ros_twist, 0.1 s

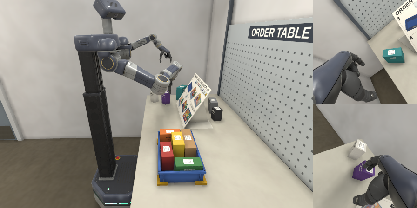R 416 119 984, 0 0 -100, -39 92 0, 79, tips 15 0 125, 24 93 125, 7 94 125, -10 40 66, -22 39 59. L 422 418 1171, 0 0 -100, -100 5 0, 51, tips 15 -1 124, 15 -92 126, 6 -44 74, -10 -40 66, -21 -40 59. Base. Camera 336 -1151 1421, -1 92 -40, 100 0 -2

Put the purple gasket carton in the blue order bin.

right_twist: {linear: {x: -0.007, y: 0.203, z: -0.020}, angular: {x: -0.04, y: 0.03, z: 0.54}}
right_gripper: {position: 0.079}
right_thumb: {thumb_x: 0.000, thumb_y: 0.000, thumb_z: 0.000}
right_index: {index_x: 0.000, index_y: 0.000, index_z: 0.000}
right_middle: {middle_x: 0.000, middle_y: 0.000, middle_z: 0.000}
right_ring: {ring_x: 0.000, ring_y: 0.000, ring_z: 0.000}
right_little: {little_x: 0.000, little_y: 0.000, little_z: 0.000}
left_twist: {linear: {x: 0.000, y: 0.000, z: 0.000}, angular: {x: 0.00, y: 0.00, z: 0.00}}
left_gripper: {position: 0.051}
left_thumb: {thumb_x: 0.000, thumb_y: 0.000, thumb_z: 0.000}
left_index: {index_x: 0.000, index_y: 0.000, index_z: 0.000}
left_middle: {middle_x: 0.000, middle_y: 0.000, middle_z: 0.000}
left_ring: {ring_x: 0.000, ring_y: 0.000, ring_z: 0.000}
left_little: {little_x: 0.000, little_y: 0.000, little_z: 0.000}
cmd_vel: {linear: {x: 0.000, y: 0.000}, angular: {z: 0.00}}
